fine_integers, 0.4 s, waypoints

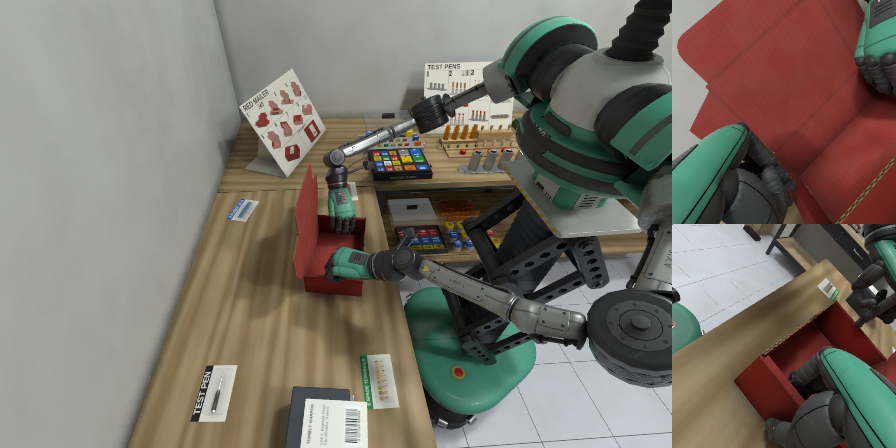R 503 -103 27, 0 -1 -100, -18 98 -1, 5, tips 16 29 124, 22 51 126, 4 46 124, -12 46 121, -27 49 109. L 541 110 81, 31 -16 -94, -83 43 -35, 0, tips 21 -44 80, 17 -46 124, 6 -44 74, -10 -40 66, -22 -39 60. Base. Camera 565 583 713, -3 -72 -69, -100 5 -1
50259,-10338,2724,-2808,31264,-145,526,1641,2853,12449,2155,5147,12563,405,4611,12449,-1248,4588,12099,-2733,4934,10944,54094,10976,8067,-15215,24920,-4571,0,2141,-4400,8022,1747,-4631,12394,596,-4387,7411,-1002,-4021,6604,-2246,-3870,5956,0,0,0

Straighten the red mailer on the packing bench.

50416,-10310,2716,-2824,31264,-165,0,1360,3865,12156,2065,4768,12409,415,4256,12257,-1189,4523,12073,-2722,4931,10944,53903,11216,7371,-15329,24994,-4353,0,2105,-4473,8091,1732,-4917,12518,596,-4386,7402,-1030,-4011,6597,-2190,-3904,5924,0,-1,-3
